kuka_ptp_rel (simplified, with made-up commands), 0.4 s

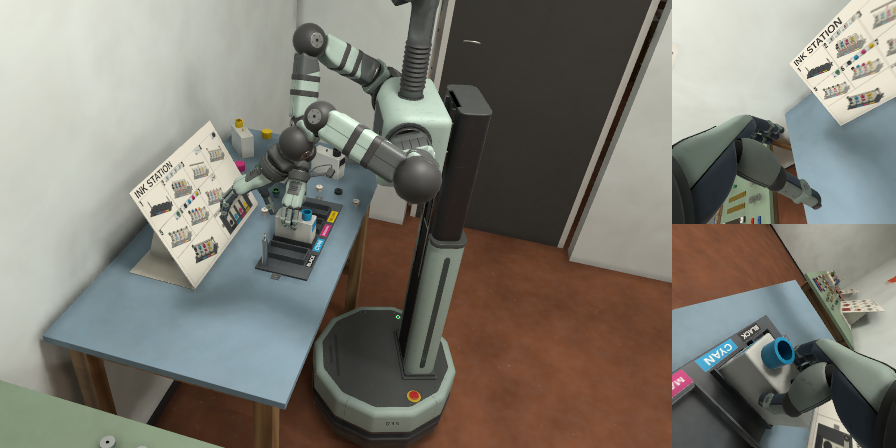R joints 127 -10 32 122 -6 18 -51, 345 68 897, 2 -3 -100, 29 96 -2, 41, tips 13 12 104, 18 66 105, 4 66 105, -10 65 102. L joints 165 69 42 116 73 -6 -48, 453 359 1137, 0 0 -100, -100 0 0, 81, tips 13 10 103, 18 -89 104, 3 -89 105, -11 -90 102. Torso joints 758. Base. Camera 373 1383 1864, -9 -80 -59, -100 6 7

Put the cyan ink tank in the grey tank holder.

R: PTP_REL {A1 -0.78, A2 -0.21, A3 -0.39, A4 -0.61, A5 -0.21, A6 0.08, A7 -0.34}
R: GRIP(25.9)
L: PTP_REL {A1 -0.18, A2 -0.14, A3 -0.02, A4 -0.19, A5 -0.16, A6 -0.02, A7 -0.06}
